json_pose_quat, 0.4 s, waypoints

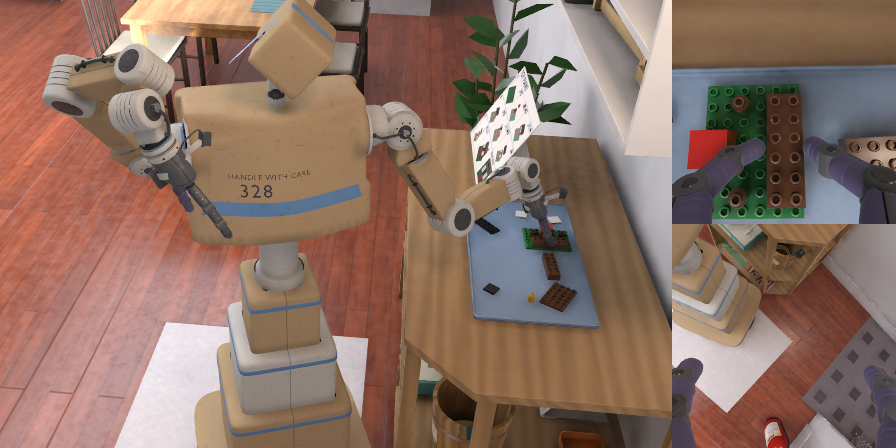R 370 -193 1287, 2 40 -92, 92 36 18, 126, tips 0 -74 146, 0 74 147. L -23 772 825, 14 43 -89, 95 -31 0, 30, tips 0 24 146, 0 -23 147. Base. Camera 1524 -268 2058, -80 22 -57, 25 97 2
{"right": {"position": [0.370, -0.193, 1.287], "rotation": [0.102, -0.537, -0.819, -0.177], "gripper": 0.126, "thumb": [0.000, -0.074, 0.146], "index": [0.000, 0.074, 0.147]}, "left": {"position": [-0.023, 0.772, 0.825], "rotation": [0.138, -0.788, -0.569, -0.188], "gripper": 0.030, "thumb": [0.000, 0.024, 0.146], "index": [0.000, -0.023, 0.147]}, "base": [0.000, 0.000, 0.000]}

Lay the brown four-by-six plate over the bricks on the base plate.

{"left": {"position": [-0.023, 0.772, 0.846], "rotation": [0.139, -0.788, -0.569, -0.188]}}
